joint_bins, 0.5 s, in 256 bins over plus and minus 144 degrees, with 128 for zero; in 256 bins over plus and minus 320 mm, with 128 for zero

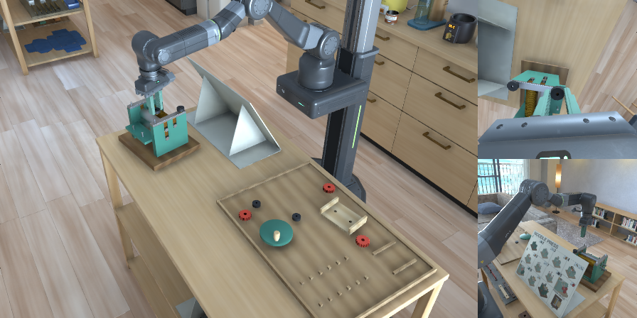R joints -8 63 31 0 87 -107, 780 30 238, 0 0 -100, 91 42 0, 27. Torso joints 491. Base. Camera 1240 1282 1073, -41 -66 -63, -85 53 0

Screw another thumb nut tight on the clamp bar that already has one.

128 128 128 128 128 128 30 128 128 119 128
